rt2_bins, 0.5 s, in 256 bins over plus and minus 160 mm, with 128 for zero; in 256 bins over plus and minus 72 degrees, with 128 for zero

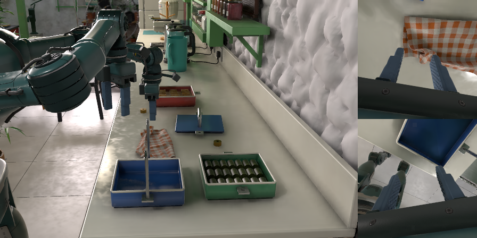R 389 -156 227, 0 0 -100, 55 -84 0, 60. L 539 199 77, 0 0 -100, -22 -98 0, 45. Base. Camera 329 -1102 534, 21 92 -34, 97 -23 0

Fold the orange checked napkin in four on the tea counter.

0 128 128 128 128 128 128 116 140 107 101 128 128 142 116 128 128 128
